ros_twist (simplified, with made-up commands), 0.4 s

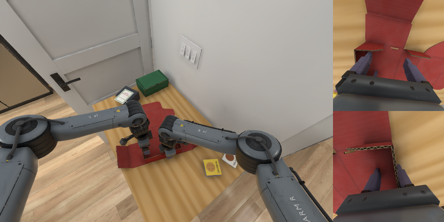R 479 10 14, 1 1 -100, -94 -35 -1, 45. L 499 136 70, 0 0 -100, 93 36 0, 88. Base. Head 4 55. Camera 232 4 771, 58 4 -82, 6 -100 0

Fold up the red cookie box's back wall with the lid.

right_twist: {linear: {x: 0.000, y: 0.000, z: -0.003}, angular: {x: 0.00, y: 0.00, z: 0.00}}
right_gripper: {position: 0.045}
left_twist: {linear: {x: 0.162, y: 0.105, z: -0.011}, angular: {x: -0.05, y: 0.11, z: 0.01}}
left_gripper: {position: 0.088}
cmd_vel: {linear: {x: 0.000, y: 0.000}, angular: {z: 0.000}}
head: {pan: 0.00, tilt: 0.00}
